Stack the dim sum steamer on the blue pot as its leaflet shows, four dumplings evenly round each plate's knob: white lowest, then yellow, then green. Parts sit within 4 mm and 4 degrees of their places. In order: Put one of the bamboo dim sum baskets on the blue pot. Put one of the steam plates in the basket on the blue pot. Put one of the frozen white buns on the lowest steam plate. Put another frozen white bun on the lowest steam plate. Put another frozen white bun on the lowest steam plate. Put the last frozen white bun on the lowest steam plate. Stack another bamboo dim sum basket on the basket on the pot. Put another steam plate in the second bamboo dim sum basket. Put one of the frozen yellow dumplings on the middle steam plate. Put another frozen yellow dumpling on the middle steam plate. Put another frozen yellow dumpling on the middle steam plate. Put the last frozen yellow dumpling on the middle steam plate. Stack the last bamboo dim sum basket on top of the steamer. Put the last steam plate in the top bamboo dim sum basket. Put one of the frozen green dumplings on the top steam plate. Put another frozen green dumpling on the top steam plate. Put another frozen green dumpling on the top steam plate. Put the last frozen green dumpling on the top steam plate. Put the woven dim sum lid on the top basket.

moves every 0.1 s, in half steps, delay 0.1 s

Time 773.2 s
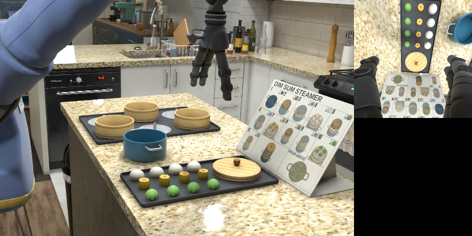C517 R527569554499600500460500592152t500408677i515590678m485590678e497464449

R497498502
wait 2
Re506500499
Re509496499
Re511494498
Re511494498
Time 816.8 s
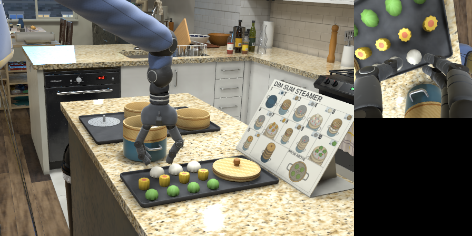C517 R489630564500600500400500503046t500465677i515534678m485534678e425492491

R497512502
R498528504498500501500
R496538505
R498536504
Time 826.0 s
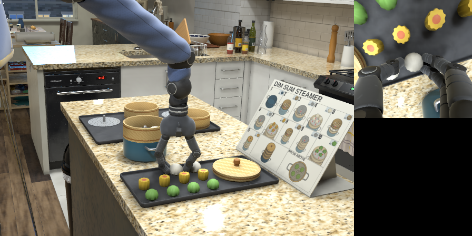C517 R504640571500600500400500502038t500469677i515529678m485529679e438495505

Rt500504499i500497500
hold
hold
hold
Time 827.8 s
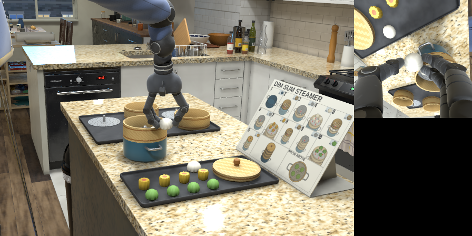C517 R493606591507597523401504512038t500469677i515529678m485529678e424485491

R449472590521506497500e485516486
R450482592522506499500e492520491
R450500589521506500500e499524494
R464520570517504497500e502524499
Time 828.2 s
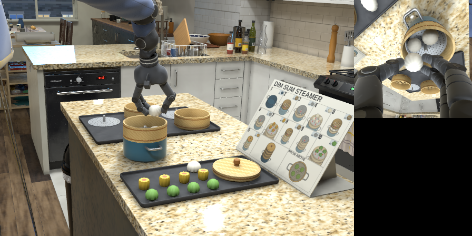C517 R482601609510593536402504518038t500469677i515529678m485529678e422487488

R473540546511502498500e503534501
R485542522e502532499
R493530509504500500500e498518497
R497518502e497512499
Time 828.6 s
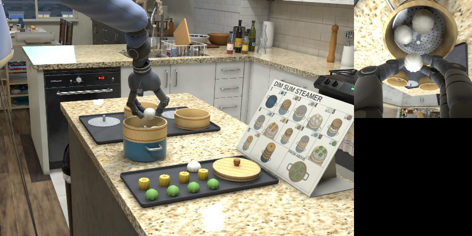C517 R478608618511590542402503520038t500469677i515529678m485529678e424492490

hold
hold
hold
R498510504
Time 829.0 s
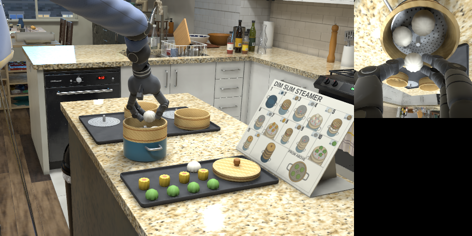C517 R478610618511590543402503519038t500469677i515529678m485529678e424493490

R499524505
R499530505
R498528504
R496522500
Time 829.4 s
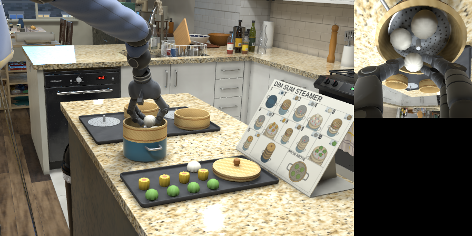C517 R478615618511590543402503519038t500469677i515529678m485529678e425495491

R496514500
R497506502
R497502502t500503499i500498499
Rt500501500i500499500m500499500
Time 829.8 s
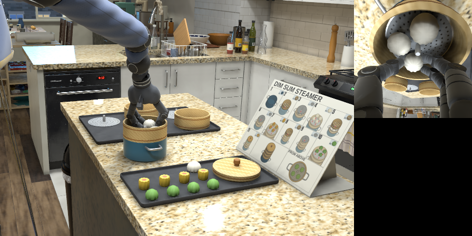C517 R478619618511590543402503519038t500469677i515529678m485529678e425497491

Rt500499500i500501500m500501500
Rt500498500i500502500m500502500
Rt500497500i500503500m500503500
Ri500503500
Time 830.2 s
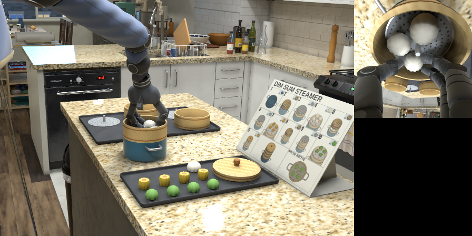C517 R478619618511590543402503519041t500467677i515531678m485531678e425498491

Rt500499500
hold
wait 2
R497474499
R500450493
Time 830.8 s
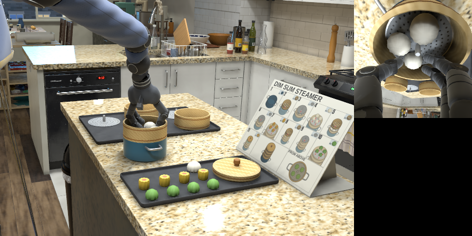C517 R478619618511590543402503519045t500466677i515533678m485533679e425498491

R515434478496496500500e487462486
R534434459494488501500t500498500i500502500m500502500
R559454442490482503500
R574482429490478506500
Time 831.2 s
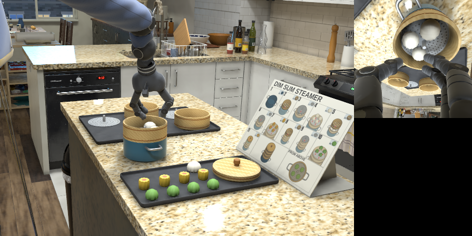C517 R483606612509591541401503514047t500465677i515534679m485534679e422491489

R583498424490476506500e525482527
R582510422489476504500e534480538
R581518425489474504500
R576526428489474504500
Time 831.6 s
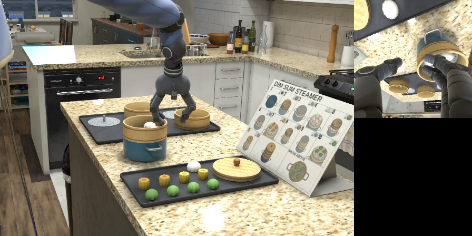C517 R501607595498594535400500496048t500464677i515535679m485535679e426486493

R572540433490476506500
R566556438490476506500
R548568456490480503500
R528572472492484502500e547526556
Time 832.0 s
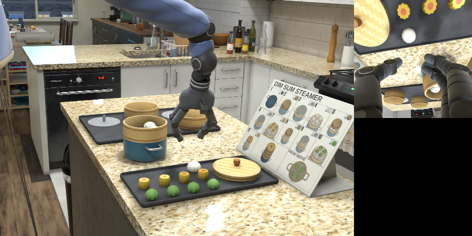C517 R516617581488595529403495478048t500464677i515535679m485535679e437487504

R509560488e530526540
R501540497
R497520502499500498500
hold
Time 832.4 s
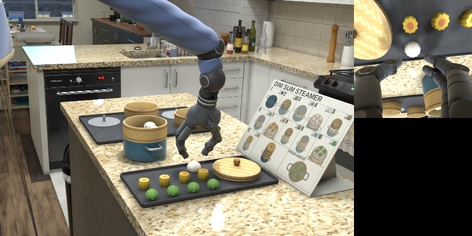C517 R519628578486596526404493473048t500464677i515535679m485535679e443491512

hold
hold
R497512502499500498500
R495530503
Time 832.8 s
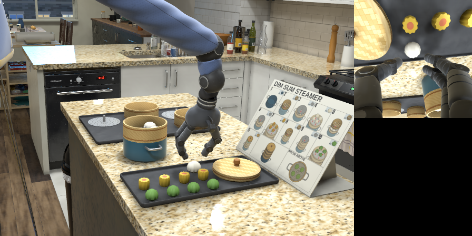C517 R518629579486596526404493473048t500464677i515535679m485535679e443492512

R495538503
R497536502
R498528501
R498520501
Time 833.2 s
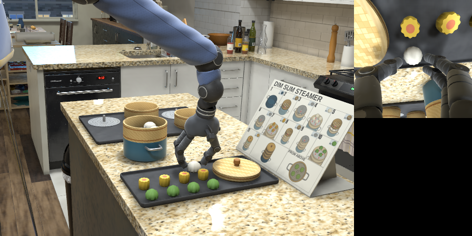C517 R518638579486596525404493473048t500464677i515535679m485535679e444496514

R497508502
hold
hold
Rt500505500i500495500m500495500
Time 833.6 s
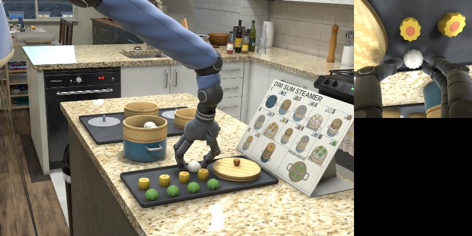C517 R518640579486596525404493473048t500464677i515535679m485535679e444498514

Ri500494500m500494500
Rt500506500i500494500m500494500
Rt500501499i500498499m500499499
Rt500503499i500497499m500499499
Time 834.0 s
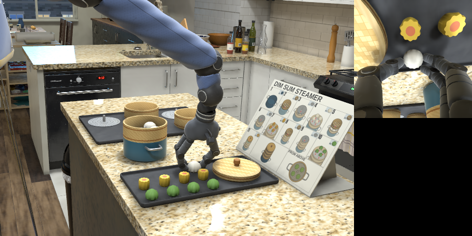C517 R518640579486596525404493473040t500468677i515532679m485529679e444498514

Rm500499499
Rt500504499i500496499m500498500
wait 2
R497476499
R497454499500498500500
R493426504502490503500
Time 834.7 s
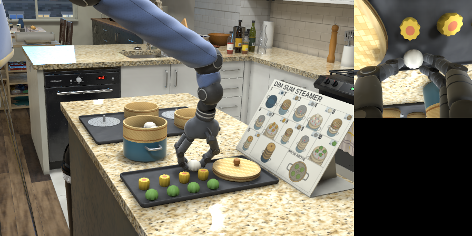C517 R518637579487596525404494473039t500468676i515532678m485527678e444497514

R484412512502480508500e512450521
R470406524503474512500e517450529
R457412537504470514500e515470521
R445422544506468515500e514482524
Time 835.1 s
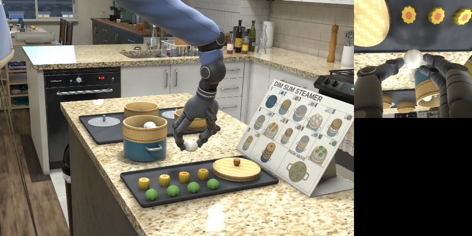C517 R514620582478594525409489459038t500468676i515532678m485527678e444487514

R436436549507466517500e519474533
R429448553509466516500e520476535
R427454557510466517500e521476536
R425462558512468516500e523474542
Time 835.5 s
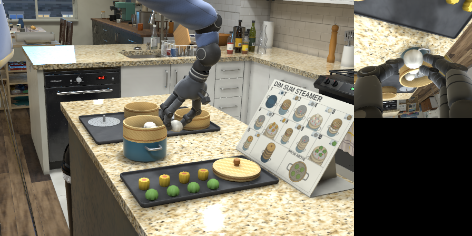C517 R500607591464590523423485439038t500468676i515532678m485527678e445481517

R423472559513468518500e524480544
R420474561515468517500
R415484561515470517500
R415492564515472517500
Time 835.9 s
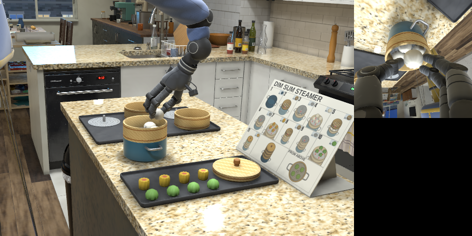C517 R484602603449583521441483421038t500468676i515532678m485527678e448476523

R419504559515476514500
R435522547512482512500
R456536532510488508500
R478540518506492506500
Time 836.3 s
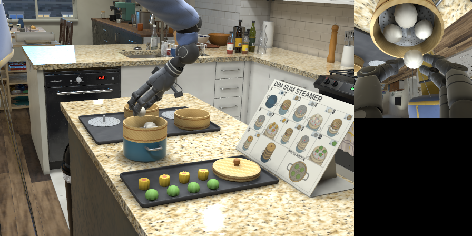C517 R469604613439577519455486412038t500468676i515532678m485527678e451479528

R491532505
R497516502
hold
hold
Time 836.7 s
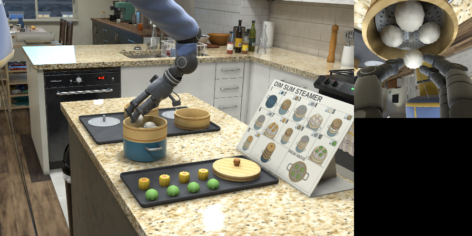C517 R467610614437575519458487410038t500468676i515532678m485527678e453484531

hold
R495510503
R495522503500502500500
R495530503
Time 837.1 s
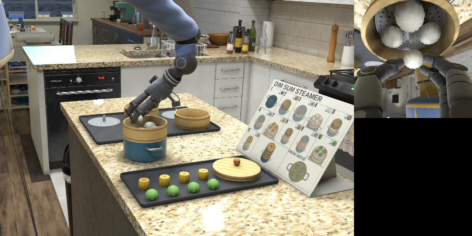C517 R467612615437575519458487410038t500468676i515532678m485527678e453484531

R497528502
R495522503
R497514502
R497506502
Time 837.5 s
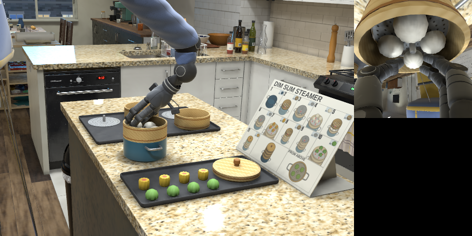C517 R467617615437575520457487411038t500468676i515532678m485527678e454488532

R496502500t500502500
Rt500501500i500499500
Rt500499500i500501500m500501500
Rt500498500i500502500m500503500
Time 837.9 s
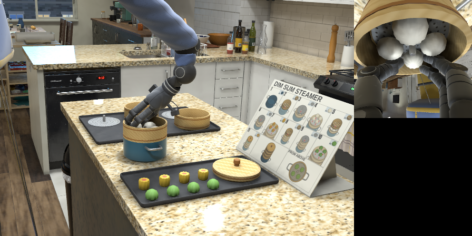C517 R466618615437575520457487411039t500468677i515532679m485527678e454489531

Ri500502500
hold
Ri500501500
Ri500499500
Ri500499500
Rm500502501
hold
R498494501m500503501
R501480502e503484510
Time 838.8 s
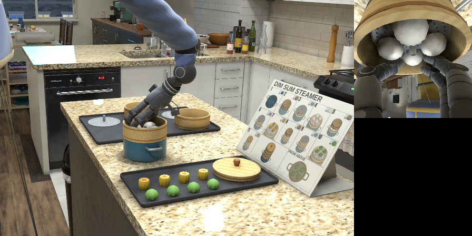C517 R467618615437575520457487411043t500466677i515533679m485529678e454489531

R504464500m500502500e501474506
R504456500496502498500m500503500e497478499
R502462499493506495500m500502500e494480490
R503472501487512489500
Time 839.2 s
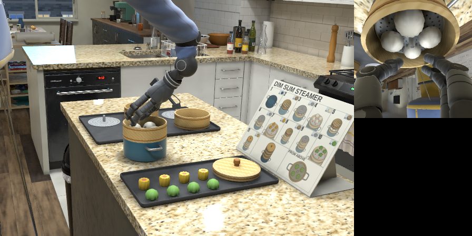C517 R468612614438576519456486412044t500466677i515533679m485532678e453485531

R503480501481518483500
R502486499478522483500
R502486499478522483500
R504488500480522482500
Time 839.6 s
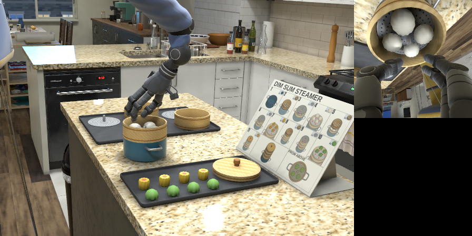C517 R469608614449585516442481421044t500466677i515533679m485533678e450481525

R504490500481524479500
R502492499482524481500
R502492499482524481500
R503492498483526480500
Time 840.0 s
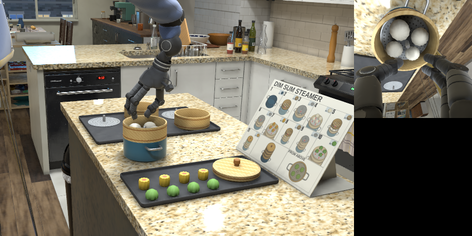C517 R471607613464593511427480435045t500466677i515533679m485533678e447479521

R504492500485526479500
R504494500485524479500
R504494500487524478500t500496500i500503500m500504500
R504496500488526479500t500488500i500511500m500512500
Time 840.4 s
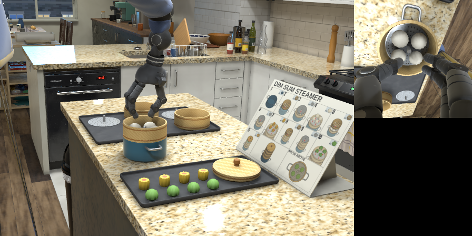C517 R473607612481598506413486452045t500466677i515533679m485533678e445477518

R503498498490528478500t500480500i500519500m500520500e496492498
R503502498490526478500t500476500i500525500m500524500
R502504499492522479500t500474499i500527499m500526499
Rt500475500i500527499m500527499
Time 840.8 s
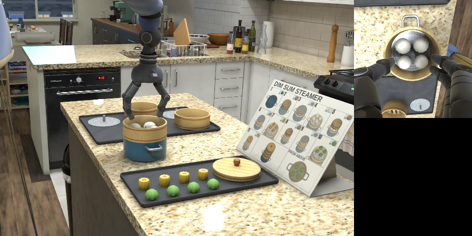C517 R475607611497600501404497471091t500442677i515556679m485556679e445475518

R497500502498504497500t500473500i500521500m500524500
Rt500477499i500526497m500522499
Rt500482496i500521495m500521495
Rt500489496i500514495
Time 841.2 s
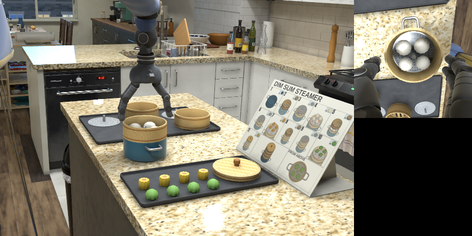C517 R475608611500600500403500474152t500409676i515589677m485588678e445476518

Rt500493496
Rt500494498
Rt500498499
hold
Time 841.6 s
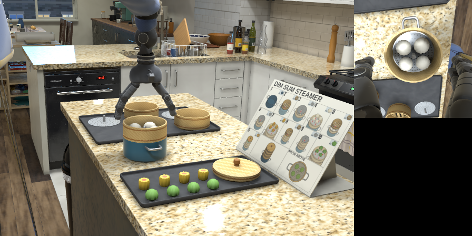C517 R475608611500600500403500474152t500400672i515598674m485598674e445476518

hold
R505488516499504498500
R515480533499508498500
R528480560500514500500
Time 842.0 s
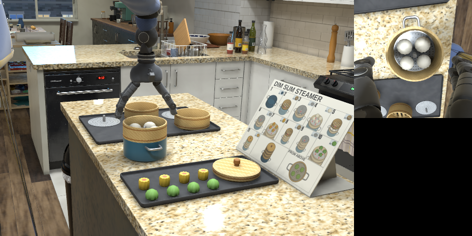C517 R476607613501600500403500476152t500400672i515598673m485598674e446475519

R538486580500518500500
R545494592500520500500
R546498594500522500500e541508582
R546502594501524497500e538508584
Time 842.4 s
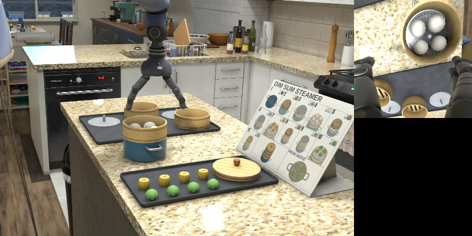C517 R483605627500600500401500487152t500400672i515598673m485598674e453475533

R546502594501526497500
R545506592501526497500
R545506592501526497500
R546508594501526497500
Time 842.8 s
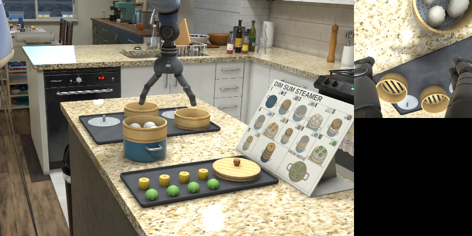C517 R494606650500600499400500508152t500400672i515598673m485598674e461478553

R546510594502526499500
R546512594502526499500e520526597
R546514594501526497500
R545514592501524497500
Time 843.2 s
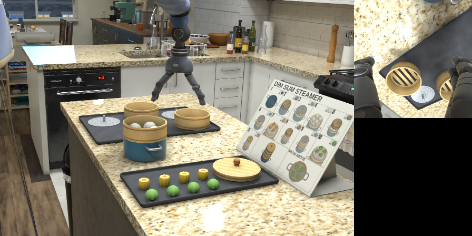C517 R503609667499600500403499525152t500400672i515598673m485598674e466483573

R545516592501524497500
R545520589501522497500
R543526586501520497500
R534532570501518497500
